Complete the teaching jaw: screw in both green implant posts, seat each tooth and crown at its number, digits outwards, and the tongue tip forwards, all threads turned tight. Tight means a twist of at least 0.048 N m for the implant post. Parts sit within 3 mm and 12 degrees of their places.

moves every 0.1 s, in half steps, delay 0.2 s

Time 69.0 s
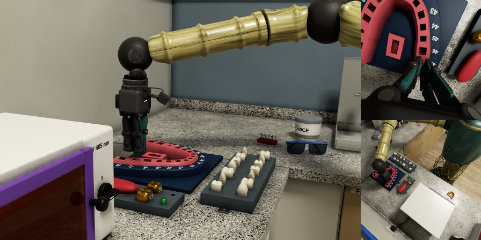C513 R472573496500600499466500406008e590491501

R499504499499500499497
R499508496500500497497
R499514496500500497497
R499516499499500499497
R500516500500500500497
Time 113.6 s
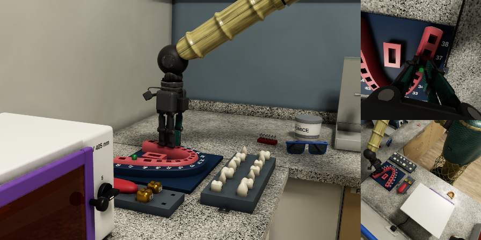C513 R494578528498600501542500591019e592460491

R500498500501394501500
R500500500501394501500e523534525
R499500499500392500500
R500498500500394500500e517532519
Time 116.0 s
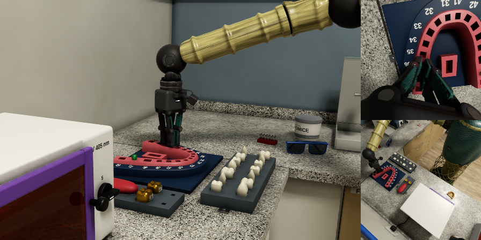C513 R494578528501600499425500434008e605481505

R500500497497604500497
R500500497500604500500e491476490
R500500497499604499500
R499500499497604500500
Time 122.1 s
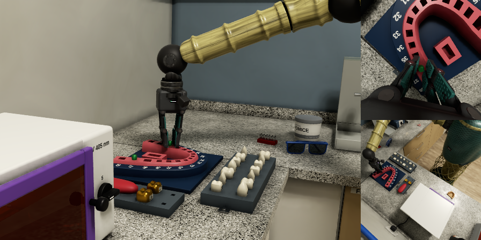C513 R494578528500600498405500469019e604479503

hold
hold
R500498500500500500488
hold
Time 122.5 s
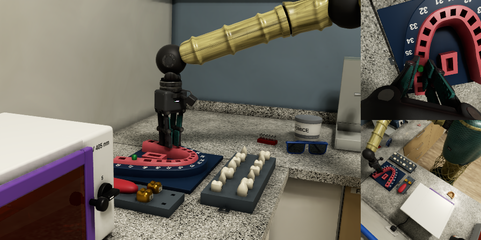C513 R494578528501600498422500437019e605481504

hold
hold
hold
hold
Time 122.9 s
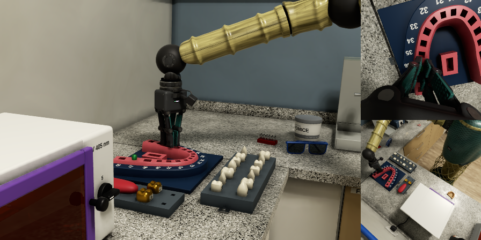C513 R494578528501600498422500437008e605481504

hold
hold
hold
hold
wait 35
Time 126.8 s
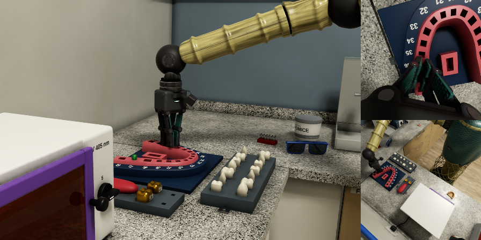C513 R494578528501600498422500437008e605481504

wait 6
R500500497500528500500
R500500497500572500500e499488496
R500500497500598500500
R500500497499606501500
R500500497499606501500e492472488
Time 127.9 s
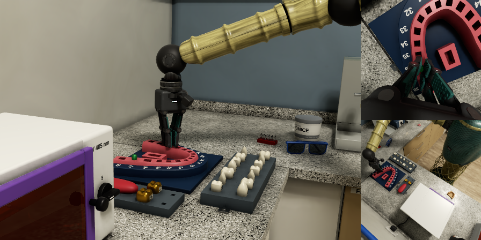C513 R494578528501600498405500468008e605480504

R500500497499608499500e489476488
R499500499499608499500
R499500499500606500500
R499500499500606500500e484472482
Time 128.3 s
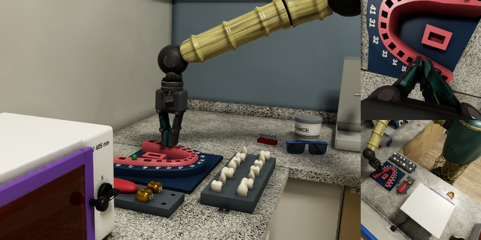C513 R494578528499600499411500547008e603474501

R499500499497606500500
R499500499497606500500
R499502499499606499497e476470476
R499502499500606500497
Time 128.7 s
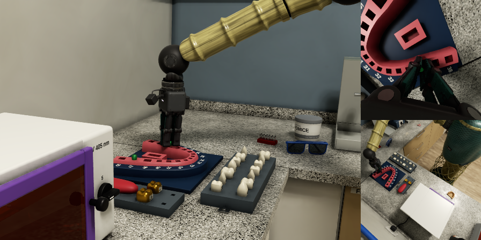C513 R494578528498600500472500596008e599468498

R499502499500606500497
R499502499499606499497e469472469
R499502499499608499497
R500502497500606500497
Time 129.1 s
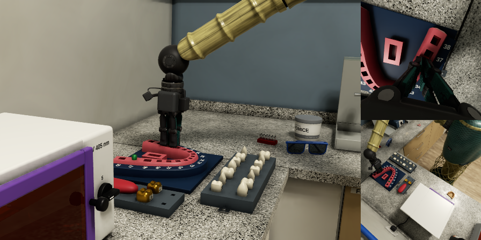C513 R494578528498600501550500587008e593460491

R500502497500606500497e465476464
R500502497499606499497
R500504497500606500497
R500504497500606500497e460482461
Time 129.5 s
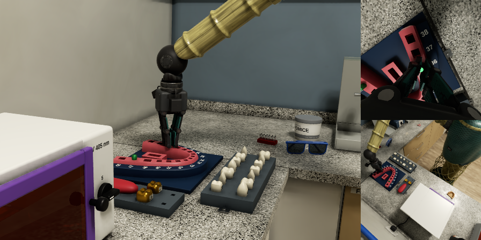C513 R494578528500600502597500524008e586454484

R501504499499606499500
R501504499500608500500
R501504499500608500500
R501504499499606499500e460496461
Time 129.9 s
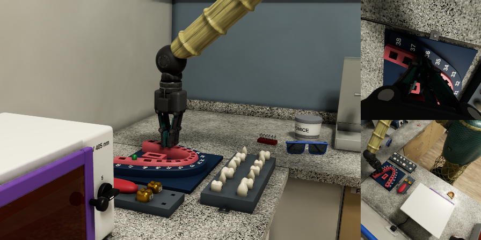C513 R494578528501600501585500447008e577451476

R501504499499606499500
R501504499499578499500
R501504499500536497500
hold
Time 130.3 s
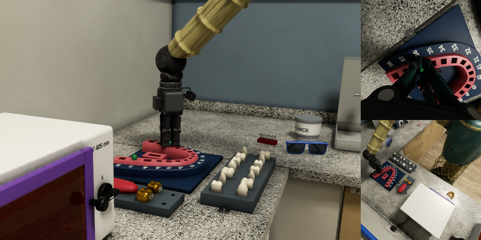C513 R494578528501600500523500403008e568449466

hold
R501504499499498499511
hold
hold
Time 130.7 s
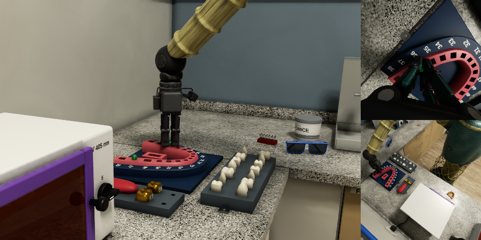C513 R494578528501600500514500401008e566448464

hold
R501506499500490500500
R501506499500452500500e520504522
R501506499501414499500
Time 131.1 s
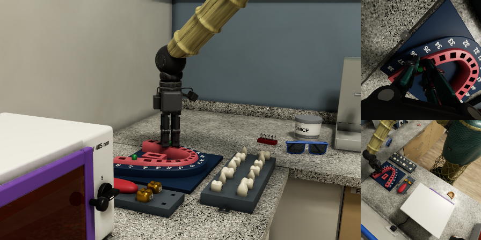C513 R494578528501600500515500401019e566448464

R500506500501396499500e540510545
R500506500499394499500
R501506499499394499500
R503506500500394500500
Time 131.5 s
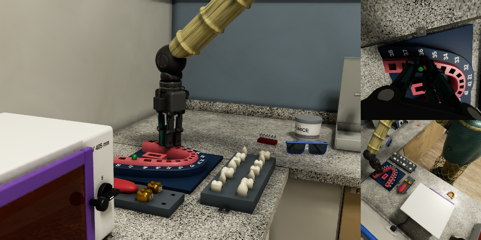C513 R494578528501600501570500428019e572449470

R501504499500392500500e543518545
R500504500503394500500
R500504503501394501500
R500504503501394501500e542528543
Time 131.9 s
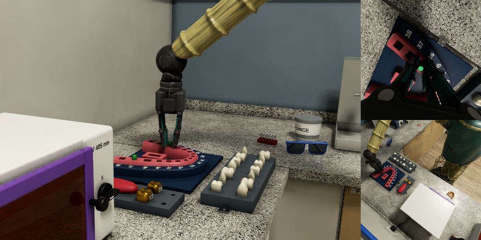C513 R494578528500600501600500499019e581452479

R499504501501394501500
R499504501501394501500
R499504501501394501500e535532536
R499504501501396501500
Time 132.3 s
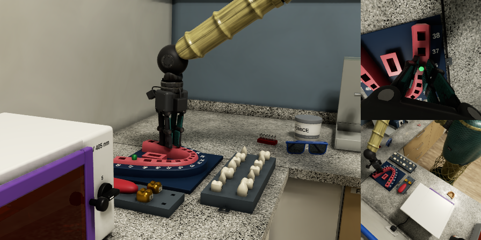C513 R494578528499600501571500570019e589457487

R499504501501396501500e532534533
R500502500501396501500
R500502500501396501500
R500502500501396501500e526536525
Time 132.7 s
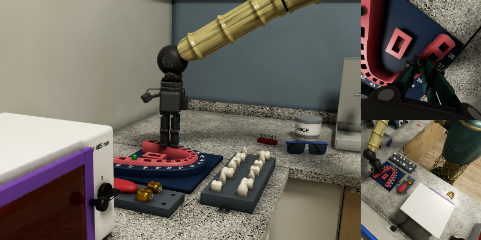C513 R494578528499600500501500600019e596464494

R500502503501396501500
R500502503501396501500
R500502500500396500500e516532518
R500502500500396500500
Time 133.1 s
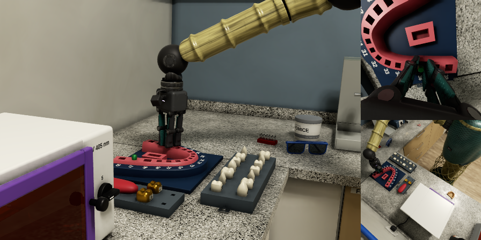C513 R494578528499600499430500571019e601471499

R500502500501396501500
R500502500501406501500e511524512
R499502499500444500500
hold
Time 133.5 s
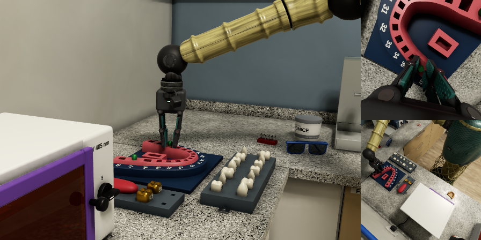C513 R494578528500600499400500501019e604476502

hold
R499502499500500500487
hold
hold
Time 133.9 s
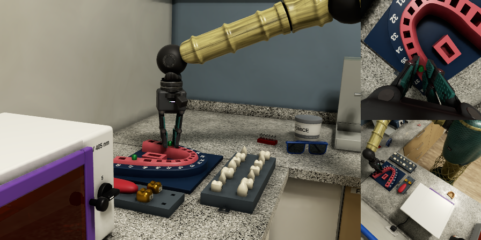C513 R494578528500600499401500485019e604479503

hold
hold
R500500497499528501500
R500500497499570501500
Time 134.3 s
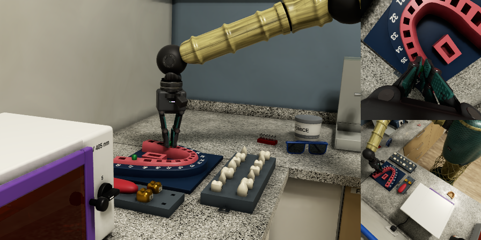C513 R494579528500600499401500485008e604479503

R500500497500596500497e491476490
R497502497499604499497
R497502497497606500497
R499502499499606501497e489474485
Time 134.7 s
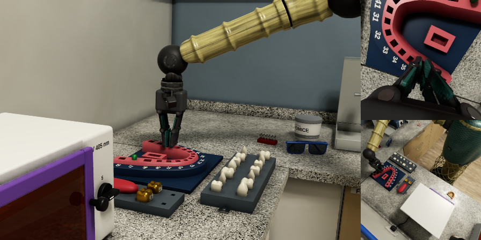C513 R494579528499600499407500537008e603475502

R500502497499606501497
R500502497499606501500
R499502499499608501500e483472481
R499502499499606501500
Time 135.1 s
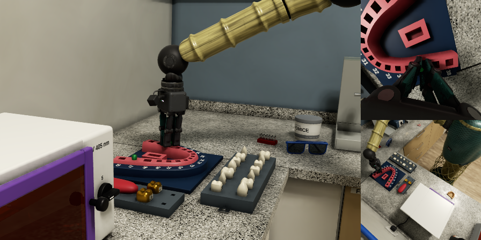C513 R494579528499600500460499592008e600469498

R499502499500606503500
R499504499500606503500e476470473
R499504499500606503500
R500504497500606503500
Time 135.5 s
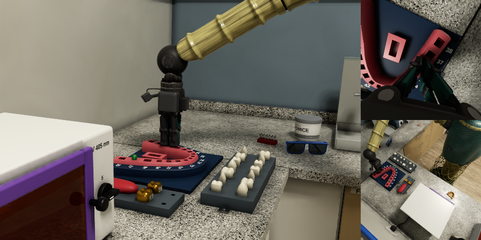C513 R494578528500600501538499593008e594462493

R500504497501606501500e469472466
R500504497501606501500
R500504497501606501500
R500506497500606500500
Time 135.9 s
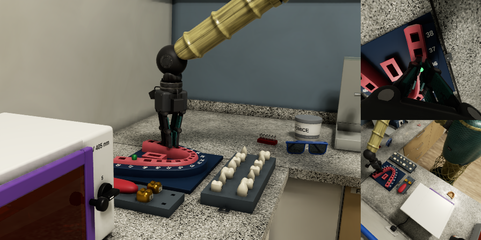C513 R494578528500600501592499539008e588456486

R500506497500606500500e461482462
R501506499500606500500
R501506499499606499500
R501506499500606497500e456492456
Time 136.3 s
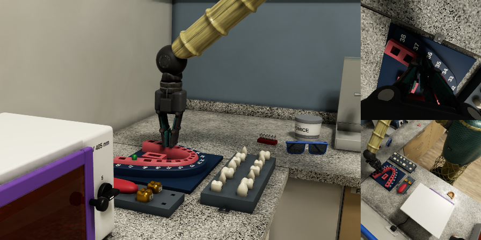C513 R494578528500600501593500462008e580452478

R501506499500606497500
R501506499500606497500
R501506499500580497500
R501506499500536497500
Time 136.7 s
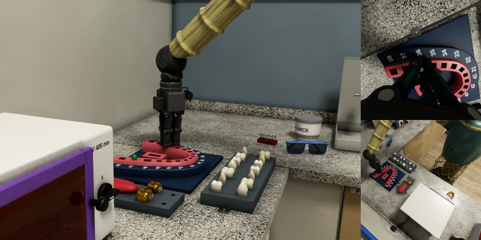C513 R494578528501600500538500408008e571449470

hold
hold
R501506499500502497516
hold
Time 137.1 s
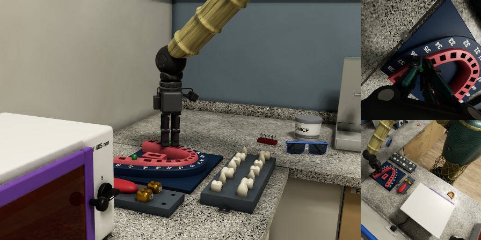C513 R494578528501600500514500401008e567449465

hold
hold
hold
R501502499
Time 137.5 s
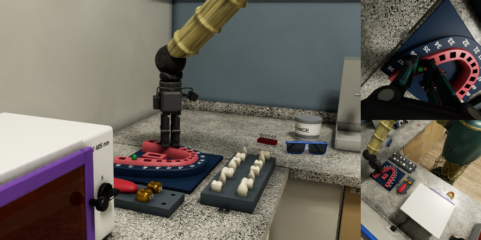C513 R494578528502600500513500401023e566448464

R501494499
R503478500
R502462496500492500500e517478498
R508444482501468499500e527462494
